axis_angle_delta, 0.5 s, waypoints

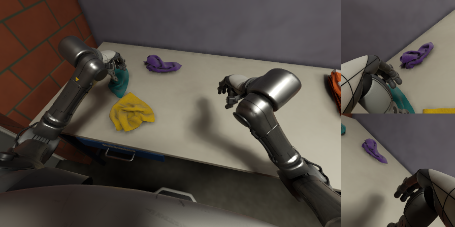R 530 -116 1009, 13 3 -99, 94 30 14, 53, tips 13 17 134, 25 85 135, 6 87 135, -11 87 131. L 599 360 996, 15 -1 -99, -99 4 -15, 52, tips 13 -17 134, 25 -86 135, 7 -86 135, -11 -87 131. Base. Head 12 55. Camera 125 16 1438, 56 12 -82, 21 -98 0

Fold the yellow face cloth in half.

right position: -1.8 10.1 -2.7; rotation: -0.08 0.15 0.99 8.4; gripper: 4.9; thumb: 0.0 0.2 0.0; index: 0.0 -0.2 0.0; middle: 0.0 -0.2 0.0; ring: 0.0 -0.1 0.0
left position: -0.1 -0.3 -2.4; rotation: -0.01 0.48 0.88 3.5; gripper: 4.9; thumb: 0.0 -0.2 0.0; index: 0.0 0.2 0.0; middle: 0.0 0.2 0.0; ring: 0.0 0.1 0.0
base: 0.0 0.0 0.0
head: -0.1 0.0
